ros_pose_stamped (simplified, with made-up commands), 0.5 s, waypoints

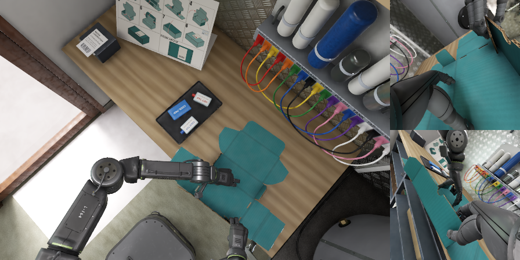R 491 -77 46, 20 13 -97, 80 55 24, 11, tips 13 30 104, 20 57 105, 5 49 105, -8 35 50, -18 34 46. L 589 54 12, 2 -1 -100, -59 81 -2, 81, tips 14 11 102, 20 -89 104, 5 -95 104, -8 -34 55, -18 -33 51. Base. Camera 492 118 1059, 16 15 -98, 70 -72 0
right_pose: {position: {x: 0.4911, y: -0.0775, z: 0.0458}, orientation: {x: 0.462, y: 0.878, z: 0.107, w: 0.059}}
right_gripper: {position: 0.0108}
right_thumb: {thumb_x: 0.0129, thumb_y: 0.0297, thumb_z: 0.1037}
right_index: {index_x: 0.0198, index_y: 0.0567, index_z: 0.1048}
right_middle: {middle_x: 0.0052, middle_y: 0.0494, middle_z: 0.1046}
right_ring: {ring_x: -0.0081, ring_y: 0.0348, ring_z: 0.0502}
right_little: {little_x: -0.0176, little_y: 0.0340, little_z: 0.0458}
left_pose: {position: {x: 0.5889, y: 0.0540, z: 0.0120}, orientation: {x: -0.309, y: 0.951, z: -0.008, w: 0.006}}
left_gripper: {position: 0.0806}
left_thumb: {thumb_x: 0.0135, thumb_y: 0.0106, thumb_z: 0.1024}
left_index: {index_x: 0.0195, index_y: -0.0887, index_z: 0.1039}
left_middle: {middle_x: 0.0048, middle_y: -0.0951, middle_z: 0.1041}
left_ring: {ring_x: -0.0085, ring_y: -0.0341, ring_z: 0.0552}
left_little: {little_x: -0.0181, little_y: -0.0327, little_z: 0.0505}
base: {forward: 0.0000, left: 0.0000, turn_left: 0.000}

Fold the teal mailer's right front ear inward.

right_pose: {position: {x: 0.4959, y: -0.0768, z: 0.0545}, orientation: {x: 0.462, y: 0.878, z: 0.106, w: 0.058}}
right_gripper: {position: 0.0138}
right_thumb: {thumb_x: 0.0128, thumb_y: 0.0280, thumb_z: 0.1037}
right_index: {index_x: 0.0198, index_y: 0.0585, index_z: 0.1048}
right_middle: {middle_x: 0.0052, middle_y: 0.0517, middle_z: 0.1046}
right_ring: {ring_x: -0.0080, ring_y: 0.0353, ring_z: 0.0505}
right_little: {little_x: -0.0173, little_y: 0.0340, little_z: 0.0463}
left_pose: {position: {x: 0.5874, y: 0.0548, z: 0.0033}, orientation: {x: -0.306, y: 0.952, z: 0.001, w: 0.001}}
left_gripper: {position: 0.0733}
left_thumb: {thumb_x: 0.0105, thumb_y: 0.0066, thumb_z: 0.1034}
left_index: {index_x: 0.0194, index_y: -0.0887, index_z: 0.1039}
left_middle: {middle_x: 0.0068, middle_y: -0.0747, middle_z: 0.1071}
left_ring: {ring_x: -0.0085, ring_y: -0.0341, ring_z: 0.0551}
left_little: {little_x: -0.0179, little_y: -0.0327, little_z: 0.0507}
base: {forward: -0.0001, left: -0.0001, turn_left: 0.000}
